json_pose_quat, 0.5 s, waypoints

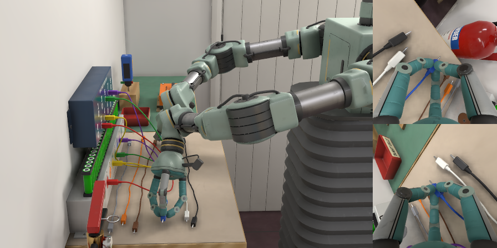R 588 -221 35, 14 -66 -74, -16 72 -67, 6, tips 0 -7 143, 12 4 144, -11 5 144. L 584 259 34, 13 65 -75, 15 73 67, 5, tips 0 7 144, 11 -5 145, -12 -5 145. Base. Camera 549 1194 635, -2 -93 -37, -100 2 0
{"right": {"position": [0.588, -0.221, 0.035], "rotation": [0.038, -0.102, 0.928, -0.357], "gripper": 0.006, "thumb": [0.000, -0.007, 0.143], "index": [0.012, 0.004, 0.144], "middle": [-0.011, 0.005, 0.144]}, "left": {"position": [0.584, 0.259, 0.034], "rotation": [0.035, 0.095, 0.930, 0.354], "gripper": 0.005, "thumb": [0.000, 0.007, 0.144], "index": [0.011, -0.005, 0.145], "middle": [-0.012, -0.005, 0.145]}, "base": [0.000, 0.000, 0.000]}

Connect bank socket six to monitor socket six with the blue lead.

{"right": {"position": [0.573, -0.220, 0.037], "rotation": [0.052, -0.130, 0.924, -0.356], "gripper": 0.001, "thumb": [0.000, -0.006, 0.142], "index": [-0.001, 0.003, 0.138], "middle": [0.001, 0.003, 0.138]}, "left": {"position": [0.569, 0.259, 0.038], "rotation": [0.049, 0.124, 0.925, 0.357], "gripper": 0.000, "thumb": [0.000, 0.005, 0.143], "index": [-0.003, -0.002, 0.138], "middle": [0.001, -0.003, 0.138]}}
